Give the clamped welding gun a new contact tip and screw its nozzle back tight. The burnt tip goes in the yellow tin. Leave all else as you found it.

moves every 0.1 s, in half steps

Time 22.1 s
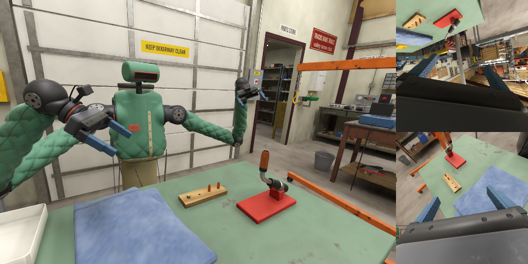C515 R450545368582557509505508400110e316600387 L576523490515544412593463497110e580608598

R497498501 L497496501
R497494501 L497494501
R497488501e504494500 L497488501e500490500
R497478501e504484500 L497478503e500482500
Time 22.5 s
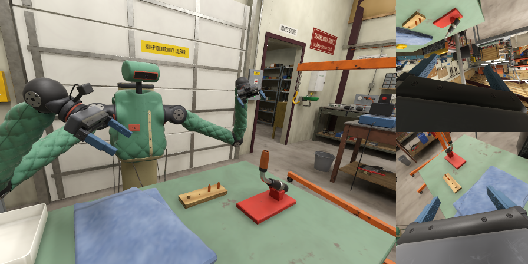C515 R450544368582557509505508400110e317599387 L576522490515545412593463497110e580607598

R495470502e504474500 L497468503e499472502
R495462502e504468500 L495460502e499464502
R497452501e507460499 L497452501e502454501
R497446501e510454498 L497446501e504448502
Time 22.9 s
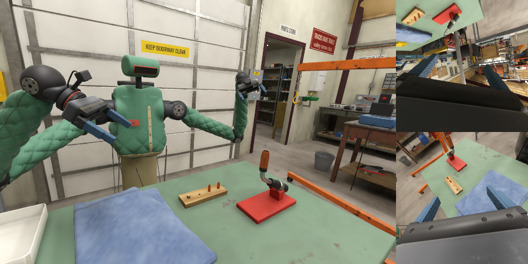C515 R450536368582557509505508400110e317592387 L576514490515545412593463497110e580600598

R497442501e509452495 L497442501e505442502
R497446501e508454497 L495446502e504446502
R497454501e507460499 L495452502e501454503
R497456501e506462501 L497456501e499458502
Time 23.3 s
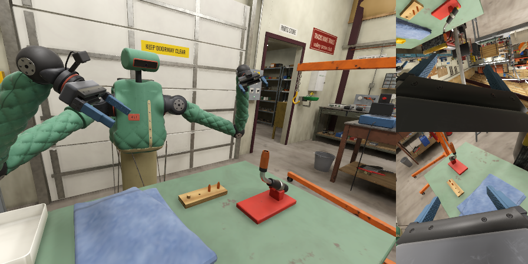C515 R450525368582557509505508400110e317582387 L576504490515545412593463497110e581589599

R497454503e504460500 L497454501e500456500
R497456503e504460500 L497456501e500458500
R496458500e504462500 L497456503e500458500
R496460500e506464501 L497458503e499460502
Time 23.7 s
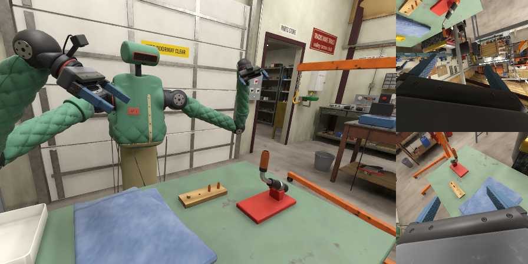C515 R450517368582557509505508400110e317573387 L576495491515545412593463497110e581581599

R497454501e507460499 L496454500e500456500
R497452503e507458499 L496450500e502452501
R497454503e507458499 L497452503e500454500
R497454501e507458499 L497452503e499456502
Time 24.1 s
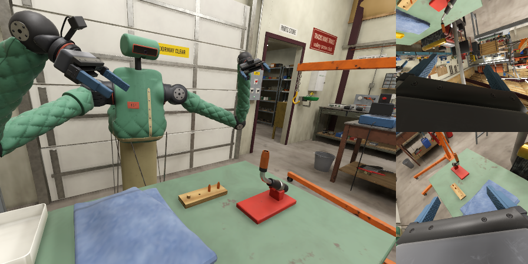C515 R450508368582557509505508400110e317564387 L576486491515545412593463497110e581571599

R497450501e507456499 L497452501e499454502
R496450500e507456499 L497450501e501452503
R495454502e507460499 L495452502e502454501
R497458501e506462501 L495456502e500458500
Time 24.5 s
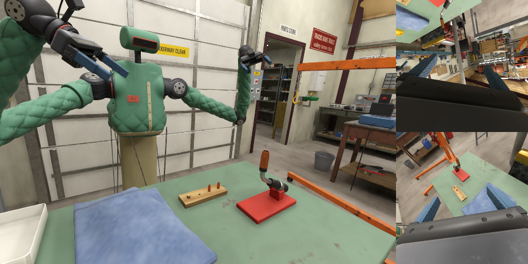C515 R450498368582557509505508400110e317555387 L576476490515545412593463497110e581562599

R497454501e507458499 L496454500e499456502
R497452501e507456499 L497452501e499454502
R497452503e507458499 L497452503e499454502
R497450503e507456499 L497450503e502452501
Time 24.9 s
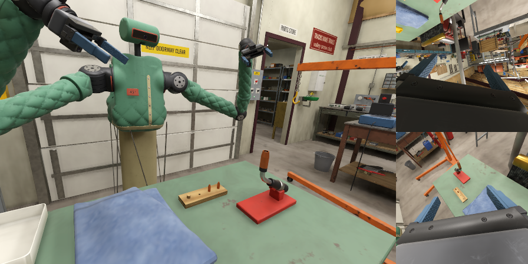C515 R450489368582557509505508400110e317545387 L576467490515545412593463497110e580553599

R495452502e507458499 L497452503e502452501
R496454500e507460499 L497452501e502454501
R496460500e506464501 L496458500e499460502
R497464501e504466502 L495464502e496466500
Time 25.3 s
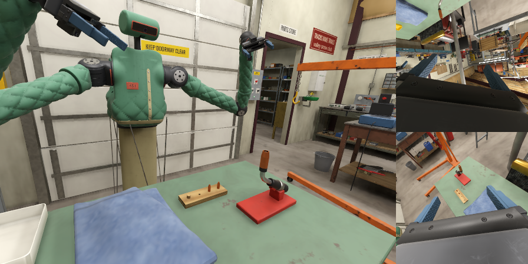C515 R450480368582557509505508400110e317536387 L576459490515545412593463497110e580544599

R497472503e504472502 L495472502e496476500
R497484503e506486501 L497482503e498484499
hold
L497494501
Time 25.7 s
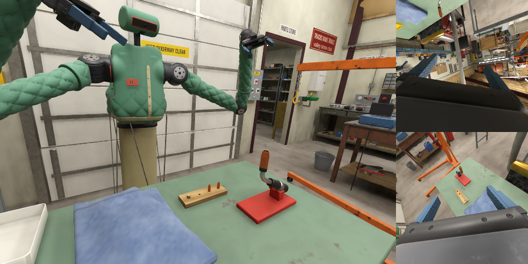C515 R450478368582557509505508400110e316532387 L576456491515545412593463497110e580541598

hold
hold
hold
L492510479500500500470
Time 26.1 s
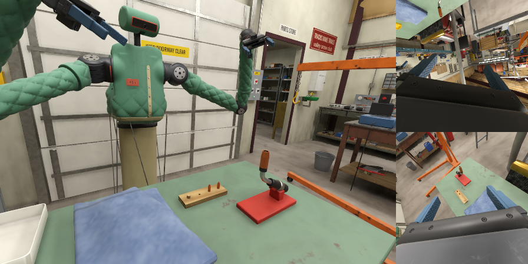C515 R450478368582557509505508400110e316532387 L576456490515545412593463497110e580541598

L487526450
R496496500 L485546421
L481556404
L478562396
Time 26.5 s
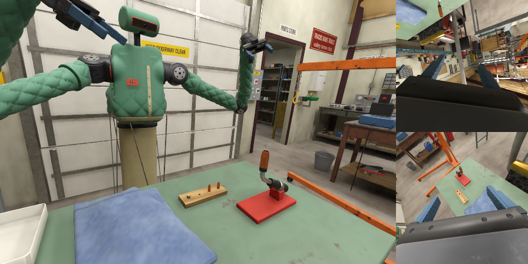C515 R450478368582557509505508400110e316532387 L573467472515545412593463497080e580540598

L478562396
R497496503 L479562399
L480564397
L480560402
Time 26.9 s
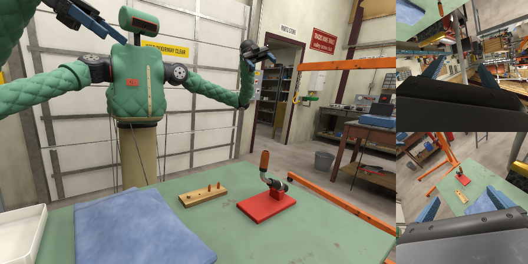C515 R450478368582557509505508400110e316532387 L570481450515545412593463497080e583533597

L479560405499502497500
L482550426508508486500e525448463
L489540447518516475500e522466451
L491530461524522467500e514506425
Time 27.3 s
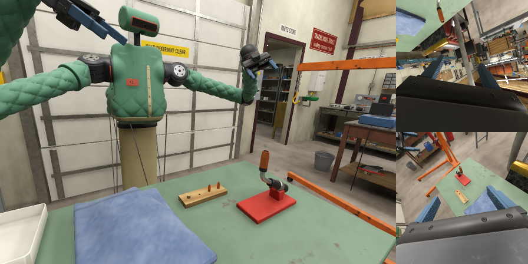C515 R450478368582557509505508400110e316532387 L567491436514551415587453486080e588522592

L490530463527524464500e508540407
L488532458529530460500e508530403
L487538450532538457500e508516403
L486542448536542455500
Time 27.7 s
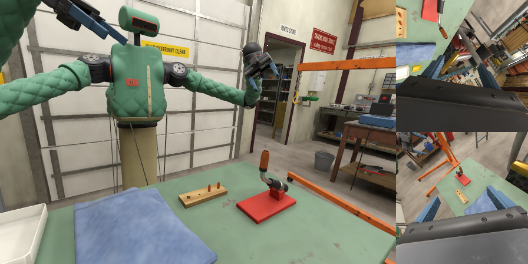C515 R450478368582557509505508400110e316532387 L566500426512565425564437456080e590526575

L485552441542550451500
L482560433548562447500
L482564428549572449500
L482568426551580450500
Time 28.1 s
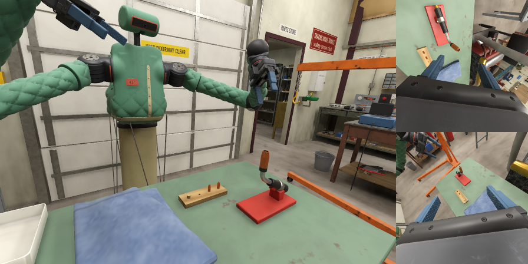C515 R450478368582557509505508400110e316532387 L563513412508583445511444418080e591526552

L483570431550582457500
L482572433549586465500e476502371
L482572437547588473500e472500376
L483574440545590478500e469498383
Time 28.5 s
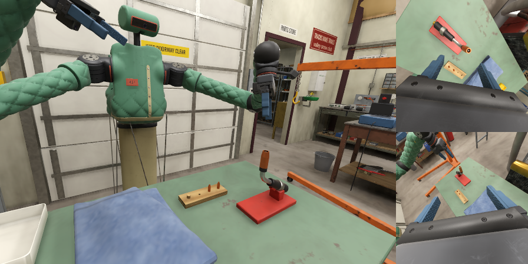C515 R450478368582557509505508400110e316532387 L560529397504596473447479418080e587525528

L485578445544594485500e465496386
L485580450541594492500
L488580458530572496500e472488420
L490578467518542499500e484476447
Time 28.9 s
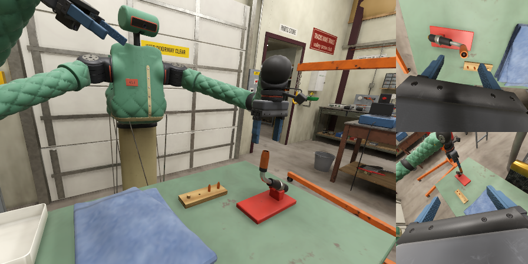C515 R450478368582557509505508400110e316532387 L558547387500600498409500458080e582523510

L497560483506516501500e492484473
L498542495
L499522502
L499508502
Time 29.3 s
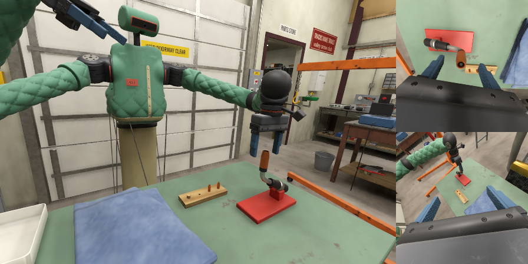C515 R450478368582557509505508400110e316532387 L557555385500600500408500462080e581521508

hold
hold
hold
hold
L497494503
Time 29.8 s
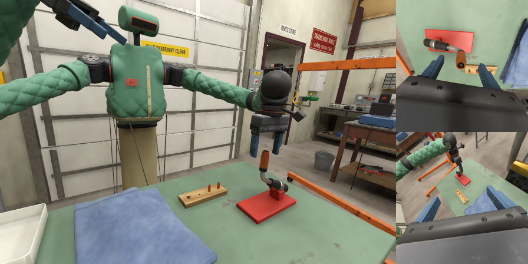C515 R450478368582557509505508400110e316532387 L557555385500600500408500462080e581521508

L497492503
L497492503
hold
hold
hold
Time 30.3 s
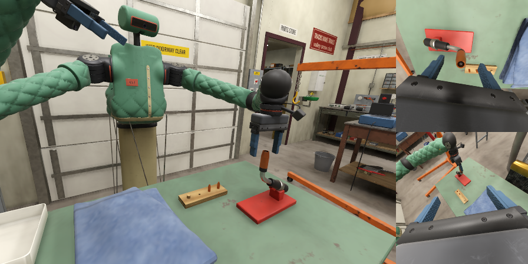C515 R450478368582557509505508400110e316532387 L557555385500600500408500462080e582521508

L501510503501500498460
L502524501
L502534501
L502534501
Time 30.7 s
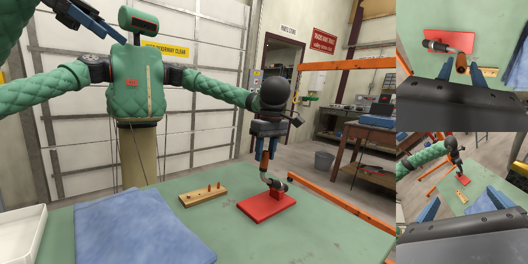C515 R450478368582557509505508400110e316532387 L558560385500600500408500462040e581523509

L502526501
L501516503
L499506502
hold
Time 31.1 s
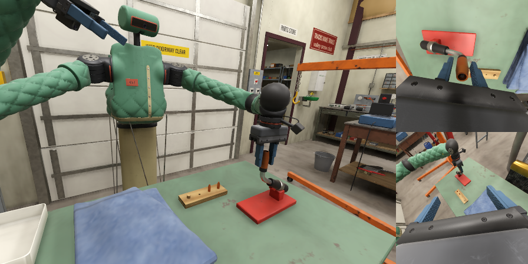C515 R450478368582557509505508400110e316532387 L558564385501600500408500462040e581524509

hold
L498498504500500500460
hold
hold
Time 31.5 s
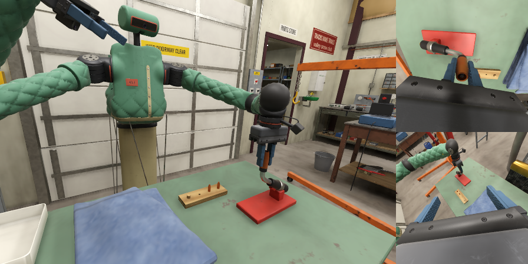C515 R450478368582557509505508400110e316532387 L558564385500600500408500462025e581524509

L499496502
L499496502500494500500
L499496502500454500500
L499496502500410500500
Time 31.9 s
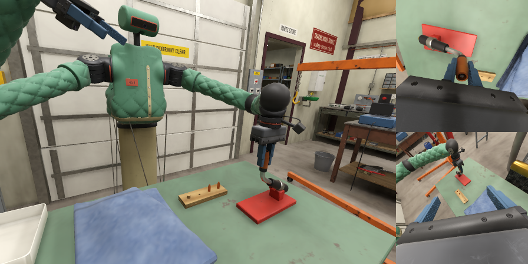C515 R450478368582557509505508400110e316532387 L558564385500600500418500443024e581525509

L499496502500390500500
L499494502500384500500
L499494502500382500500e480530480
L499494502500384500500
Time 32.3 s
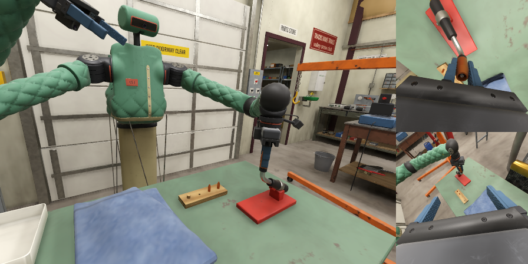C515 R450478368582557509505508400110e316532387 L558564385500600500488500401024e579529509

L499494502499384502500
L499494502499384502500
L499494502499384502500
L499494502497386501500e478532479
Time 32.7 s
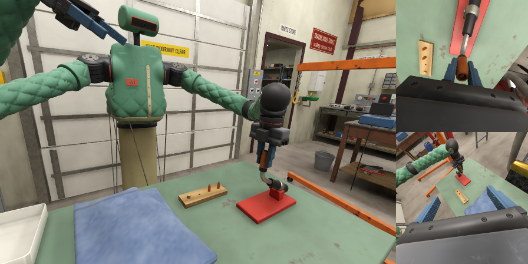C515 R450478368582557509505508400110e316532387 L558564385500600500566500424024e577534508

L499494502497386501500
L499492502497386501500
L499492502497384501500
L499492502497384501500e474536480
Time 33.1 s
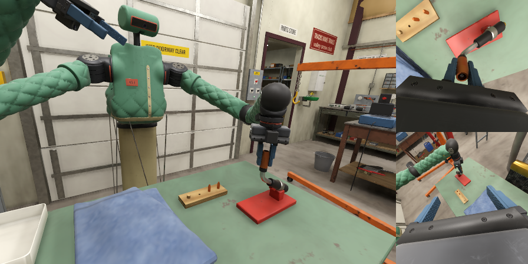C515 R450478368582557509505508400110e316532387 L558564385500600500600500497024e574540507

L499492502497382501500e470540478
L499492502497382501500e469538477
L499492502498384499500e469534477
L499492502498382499500e467536476
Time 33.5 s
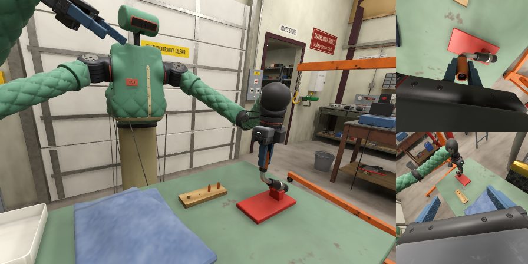C515 R450478368582557509505508400110e316532387 L558564385500600500569500572024e569548505

L499490502498384499500e466536474
L497490501498384499500
L497490501498388499500
L497490501498388499500e478514479
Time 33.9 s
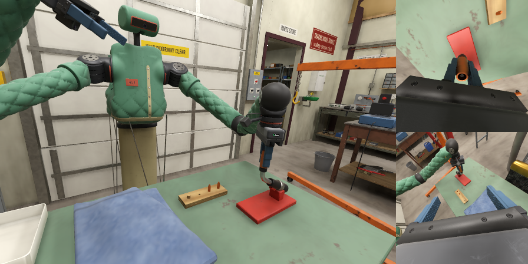C515 R450478368582557509505508400110e316532387 L558564385501600500493500600024e563556503

L499490502498390499500e491500485
L499490502498392499500e497492488
L499490502498426499500e497494488
L497490501498466499500e497494488
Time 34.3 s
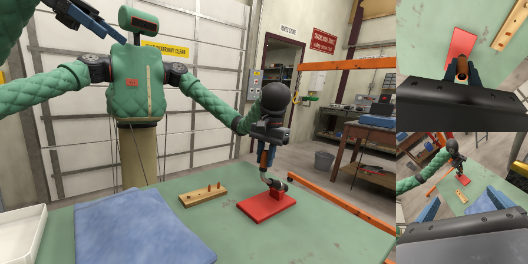C515 R450478368582557509505508400110e316532387 L558564385500600501436500577024e563556502

hold
hold
L497490501498500499515
L497490501498500499512
hold
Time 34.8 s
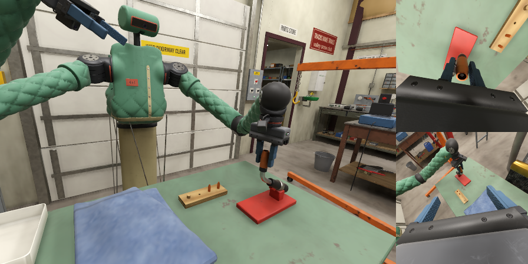C515 R450478368582557509505508400110e316532387 L558563385501600500435500576039e563556502

hold
L499500502500504500500
L500500500500538500500e531452503
L500498500500582500500e570394520
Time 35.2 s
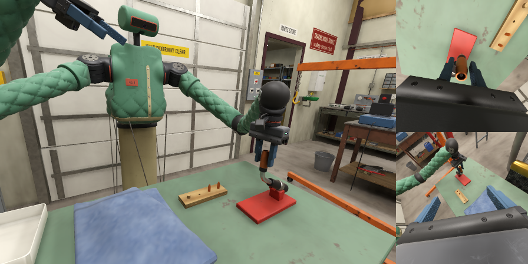C515 R450478368582557509505508400110e316532387 L557563385501600500444500583036e565552503

L505494504500608500500e576372521
L501496507500616500500e548408510
L499498506500616500500
L497498501499618502500
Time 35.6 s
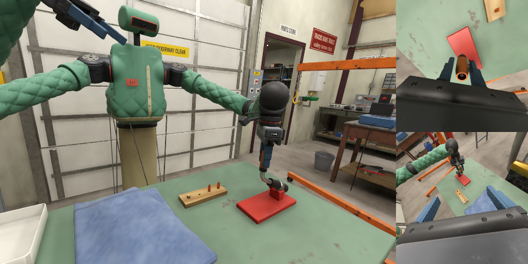C515 R450478368582557509505508400110e316532387 L558563385501600500520500598036e578533508

L500498500499614502500
L499496502500616500500
L498496504500616500500
L497496503500616500500
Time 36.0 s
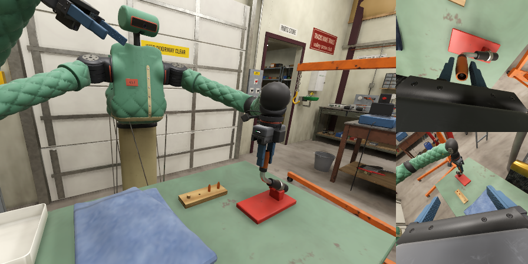C515 R450478368582557509505508400110e316532387 L558563385500600500586500551036e580528509

L499496502500616500500
L499496502498616499500
L499496502498616499500
L498498504500614500500
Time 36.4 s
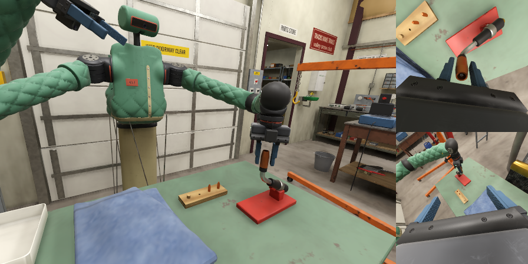C515 R450478368582557509505508400110e316532387 L558563385500600499595500470036e582523510

L497498501500614500500
L497496501500616500500
L497496501501616498500
L497498503501616498500
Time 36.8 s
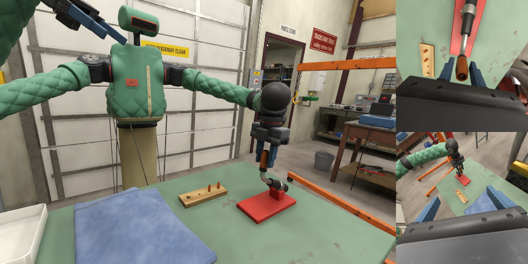C515 R450478368582557509505508400110e316532387 L558564385500600500542500409036e582520510

L497496501500618500500
L499496502500614500500
L499498502500616500500
L499498502500618500500
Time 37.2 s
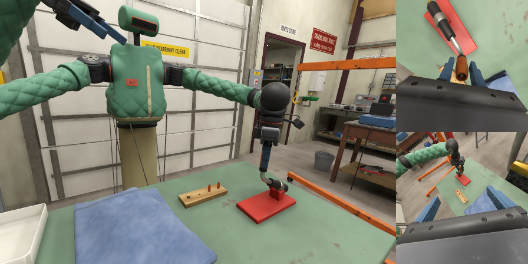C515 R450478368582557509505508400110e316532387 L558564385500600500460500408036e583516509

L499498502501616498500
L498496504501614498500
L498496504500580500500
L499494502500534500500
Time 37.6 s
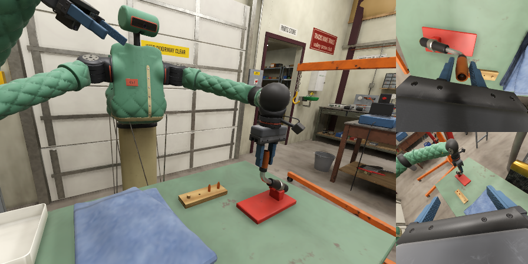C515 R450478368582557509505508400110e316532387 L558564385500600500409501459036e584514510

hold
L497498501500500500464
hold
hold
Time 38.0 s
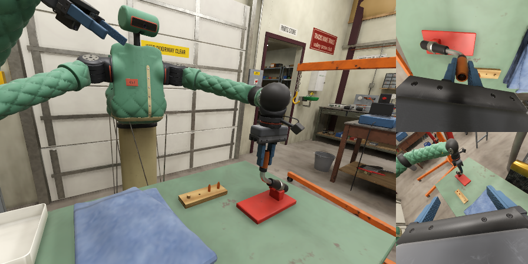C515 R450478368582557509505508400110e316532387 L558564385500600501407501462024e584514509

hold
L499496502500496500500
L499496502500462500500
L499496502500418500500
